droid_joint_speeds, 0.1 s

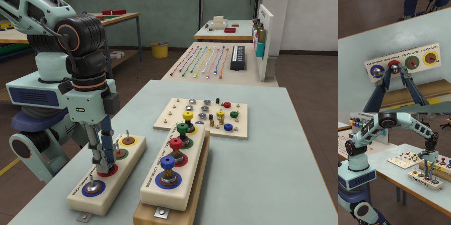R joints 88 50 63 105 -52 59 -4, 385 -327 928, 1 0 -100, -1 100 0, 27. Torso joints 369. Base. Camera 661 -720 1277, -26 85 -46, 96 27 -3

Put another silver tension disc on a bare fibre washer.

[-0.02, 0.02, -0.02, 0.01, -0.02, -0.02, 0.01, 0.83, 0.000, 0.000, 0.000, 0.00]
